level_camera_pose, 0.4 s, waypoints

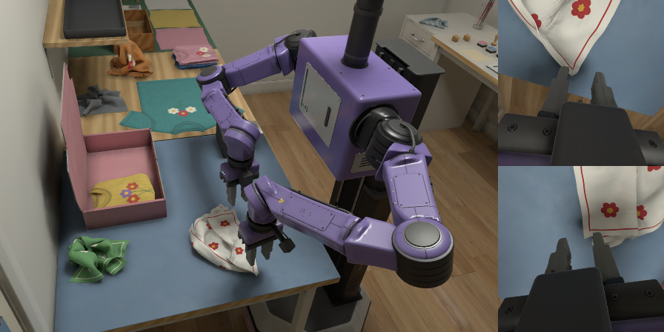R 29 822 835, 1 100 -3, -87 0 -49, 31. L 83 833 646, 2 100 2, 88 -3 47, 32. Base. Camera 896, 5 64 76, 100 -7 0
R507706459501600497413500451031 L521708411502600502588497547032 B500500500

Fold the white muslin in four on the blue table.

R508707456500600499414500449031 L521708412500600501598499522032
